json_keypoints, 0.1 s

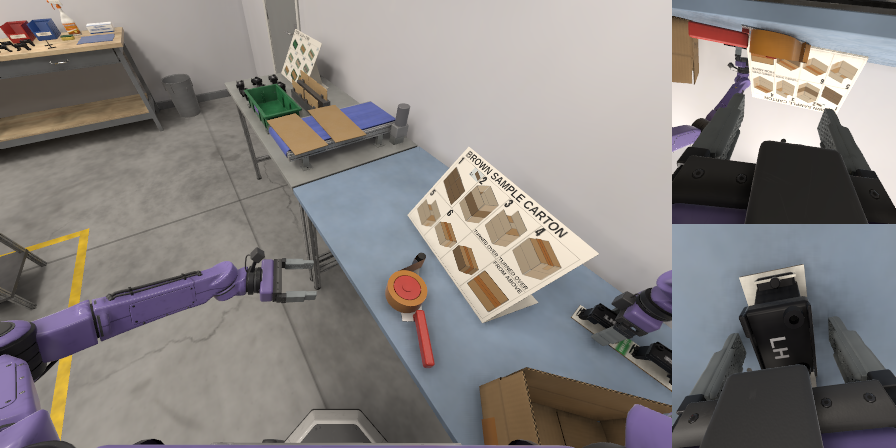R 362 -707 24, 0 0 -100, 60 -80 0, 90. L 455 68 104, 13 -97 -21, 99 14 0, 80. Base. Head 0 49. Camera 128 0 694, 66 0 -75, 0 -100 0
{"right": {"points": [362.2, -707.7, 143.6, 329.5, -663.2, 23.7, 395.5, -751.5, 23.6]}, "left": {"points": [438.9, 184.6, 129.2, 504.7, 75.3, 103.9, 405.5, 61.5, 103.7]}, "base": [0.0, 0.0, 0.000], "head": [0.001, 0.849]}

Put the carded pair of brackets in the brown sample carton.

{"right": {"points": [362.1, -707.9, 143.5, 340.6, -678.2, 23.5, 384.1, -736.8, 23.4]}, "left": {"points": [438.9, 184.3, 129.2, 504.6, 75.0, 103.9, 405.5, 61.3, 103.7]}}
